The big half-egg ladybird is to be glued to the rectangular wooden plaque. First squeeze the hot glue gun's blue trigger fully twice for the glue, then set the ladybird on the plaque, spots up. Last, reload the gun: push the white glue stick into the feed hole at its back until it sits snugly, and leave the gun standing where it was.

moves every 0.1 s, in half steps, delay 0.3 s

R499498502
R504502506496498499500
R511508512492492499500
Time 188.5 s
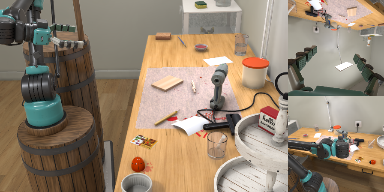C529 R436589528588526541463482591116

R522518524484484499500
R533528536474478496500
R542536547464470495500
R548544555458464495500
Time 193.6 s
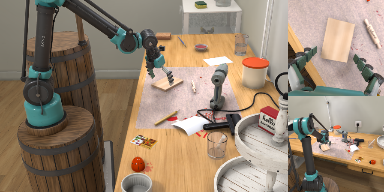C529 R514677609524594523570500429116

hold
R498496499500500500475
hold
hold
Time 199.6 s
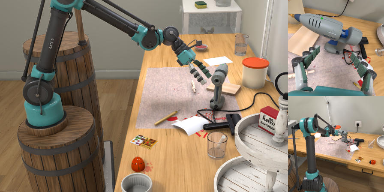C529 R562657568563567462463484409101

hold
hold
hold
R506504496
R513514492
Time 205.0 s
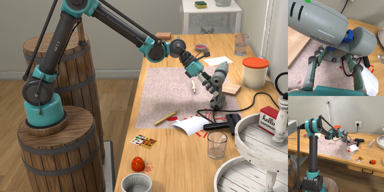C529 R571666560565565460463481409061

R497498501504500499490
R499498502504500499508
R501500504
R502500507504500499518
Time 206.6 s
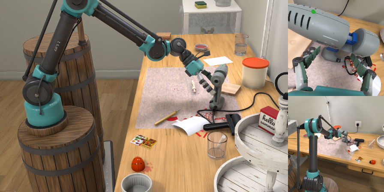C529 R570666563563567462462483409100

R510508573521512521500
R534530576519510519500
R547542578519510519500
R547542578519510519500
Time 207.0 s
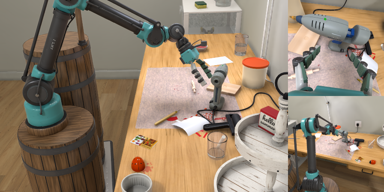C529 R563659575550581468456491411100

R541538570518510516500
R535530562515508513500
R524520543512506508500
R513512525507504504500
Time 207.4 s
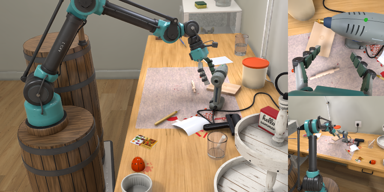C529 R573668592535591476450497414100

R505504512
R503500505502500501500
hold
hold
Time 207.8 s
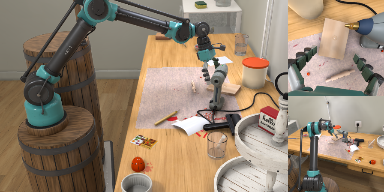C529 R578673600528594481446499416116

hold
R501506498
R505516497
R508524494
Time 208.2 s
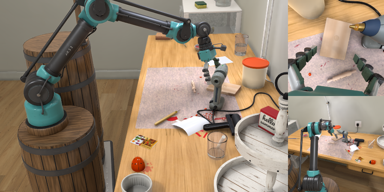C529 R579673600528594482446500416116

R508528494
R508522496
R505512497
R501504498
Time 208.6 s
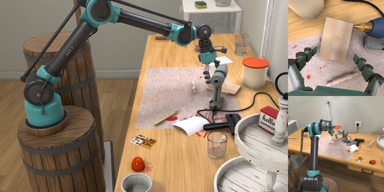C529 R580677600528594482446500416116

hold
hold
R497496501500502500475
hold
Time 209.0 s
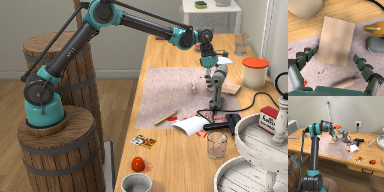C529 R581681599528594482446500416116

R497496501500500500500
hold
R498498499
hold
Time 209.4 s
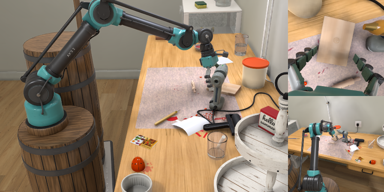C529 R581680599528594482445500416109

hold
hold
hold
hold
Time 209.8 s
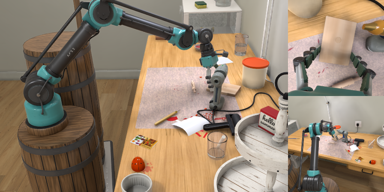C529 R581680599528594482445500416099

R497488501500494500500
R493474502500488500500
R485456501500480500500
R476444503501472498500
R462452507501466498500
R448468511500466500500
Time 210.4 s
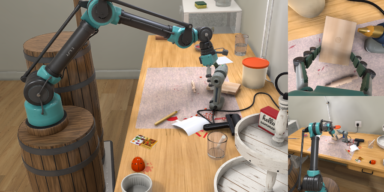C529 R580675599529594484453500412099

R435484513500466500500
R427494512500464500500
R424496514500464500500
R424496514500466500500
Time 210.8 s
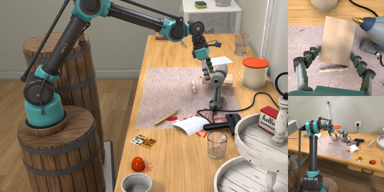C529 R571669601532594491475500403099

R424496514500466500500
R424496514499466502500
R425498512499466502500
R425498512500464500500
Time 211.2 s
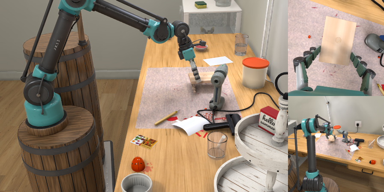C529 R555668604534594501502500400099

R424496514502464501500
R424496514501466503500
R427496512499466502500
R427500512500464500500
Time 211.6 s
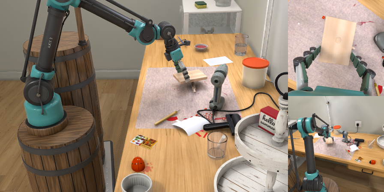C529 R538669606533594509529500404099

R436512511500464500500
R449526509500466500500
R465538506499470502500
R476542503499476502500
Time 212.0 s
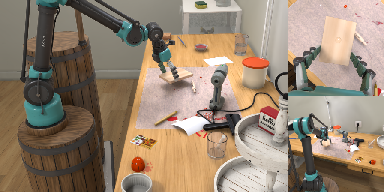C529 R521670609528594519557499418099

R489534503502486501500
R496522501500496500514
R497508501
R497500501
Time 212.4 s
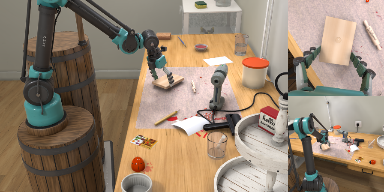C529 R515678610524594523570500429099

hold
hold
hold
hold
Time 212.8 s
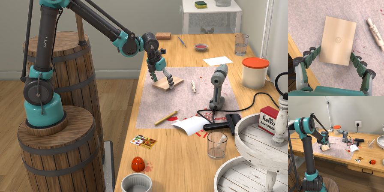C529 R515680610524594523571500429102

hold
R497480497499496502500
R496460492497494501500
R494436486493490502500
R493418475489486503500
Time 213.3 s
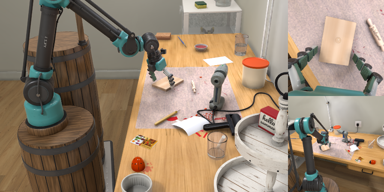C529 R515680610524594523570500429113

R488420452486484504500
R481434427486482504460
R477460407486482504460
R477484396486482504460
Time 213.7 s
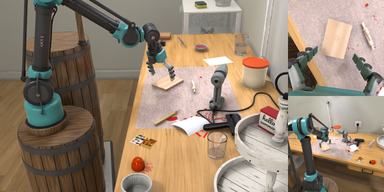C529 R514667607520596520576498435113

R476496392486484504500
R474498391486484504460
R474498391486484504500
R474500391486484506500
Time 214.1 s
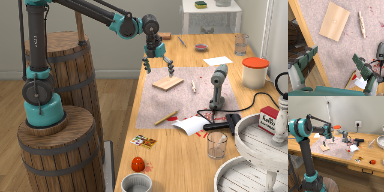C529 R510658585514598512585494448107

R476500392486484506500
R476500392486484504500
R474498391484484503500
R474498391484484503500
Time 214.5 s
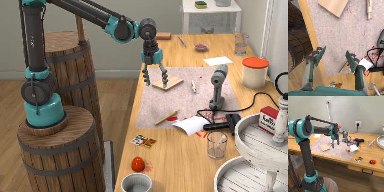C529 R504658561509599505591493460071

R474500391484484503500
R474500391486484504500
R476498392486484506500
R476498390484484505500
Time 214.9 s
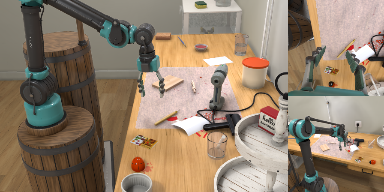C529 R500658540507600497595492470071

R474500391484484503500
R474500391486484504500
R476498392486484504500
R476498392486484504500
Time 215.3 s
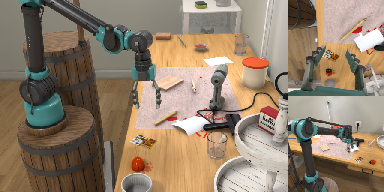C529 R494658517505599488598494483071

R474502391484484505500
R476506392484484505500
R479518401486484504500
R483528415487486502500
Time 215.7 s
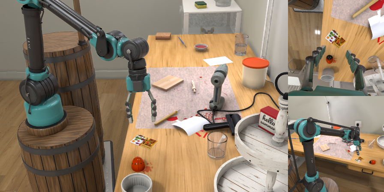C529 R489658493504598480600495496071

R490528438489490503500
R494522465493494502500
R497512484
hold
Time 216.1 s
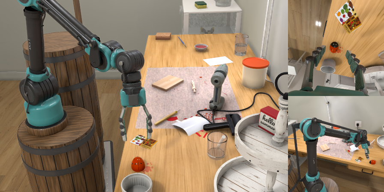C529 R485663470504596471600499509071

R498498499497500501500
hold
hold
R499508497
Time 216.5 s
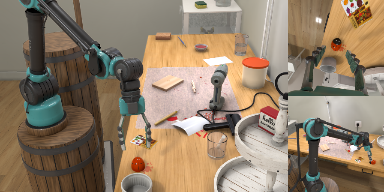C529 R484665467504595469599500511071

R500520494500498500500
R501530490500496500500
R502536488501496498500
R500538485501496498500
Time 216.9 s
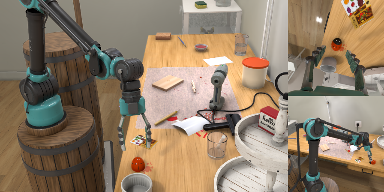C529 R484667466503595468599500512071

R500534485
R501524492500498500500
R501514496
hold
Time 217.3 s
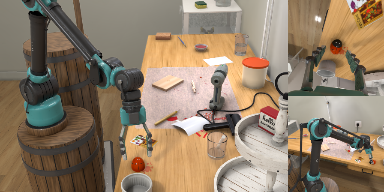C529 R485676463505595469599500515071

R500500500
R497498501500500500466
hold
hold
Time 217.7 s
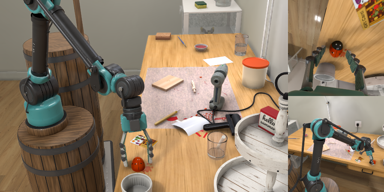C529 R485679462505595469599500515071

hold
hold
hold
hold
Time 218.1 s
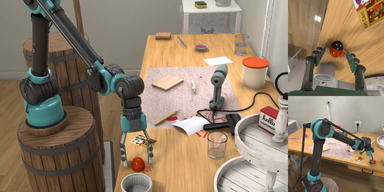C529 R485679462505595469599500515071

hold
hold
hold
R500482506500496500500
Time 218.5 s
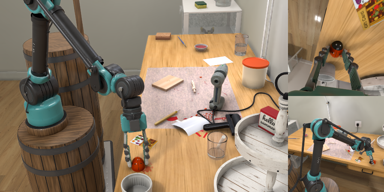C529 R485679462505595469599500515044

R502466513500490500500
R505448529500484500500
R508438547498478499500
R514446569498474499500
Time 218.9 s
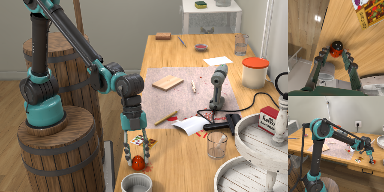C529 R485677463505595469598500517043

R519464590500472500500
R522482602500472500500
R522494603501472498500
R522498603503472499500
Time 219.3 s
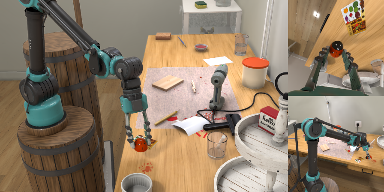C529 R488666475511595470594501534043

R523500604503474499500
R523500606502474501500
R523498606502474501500
R523498604503474499500
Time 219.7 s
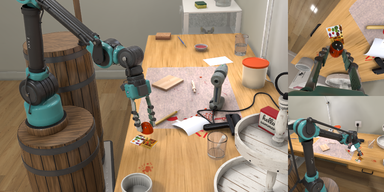C529 R494664497517595472585501553043

R523498604503472499500
R523498604503472499500
R523498604503474499500
R521498605502474501500
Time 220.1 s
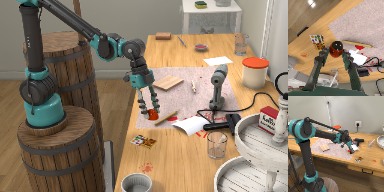C529 R499665520522595476573501569043

R521498605502474501500
R523498604503474499500
R523498604503472499500
R523498604502472501500
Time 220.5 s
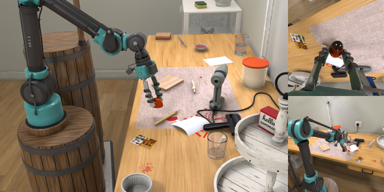C529 R505665546526595481555501583043

R523498606502474501500
R523498606503474499500
R523498604503474499500
R523500604502474501500
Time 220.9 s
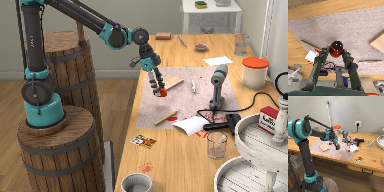C529 R509665566529595486539501592043

R523500606502472501500
R523498606502472501500
R524500602502474501500
R520508595503476499500
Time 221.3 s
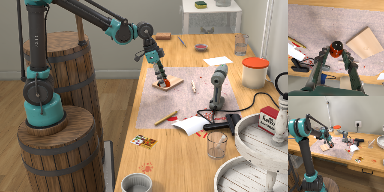C529 R515665592531595493518501598043

R518512583503478499500
R513514559502484501500
R506514533502490501500
R501508515
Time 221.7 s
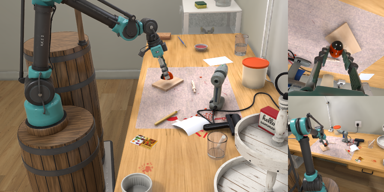C529 R520666611532595499501501600043

R500500506
R499496502500498500500
hold
R498498499
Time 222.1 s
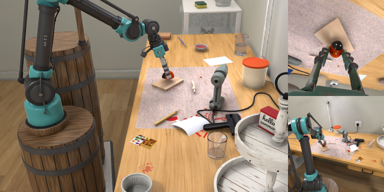C529 R521669618532595502495500600043

hold
hold
R498506499
R500516500
R499522502
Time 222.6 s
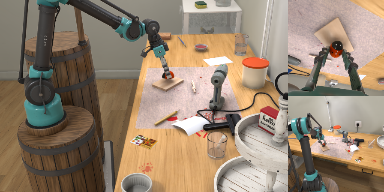C529 R521669618531595502494500600043

R497522501
R498516499
R498510499500500500520
R500504500
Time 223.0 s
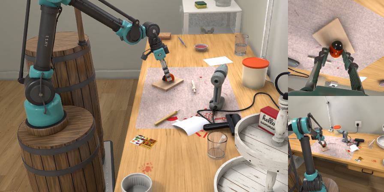C529 R522673618532595502494500600043

hold
hold
R497498501
hold
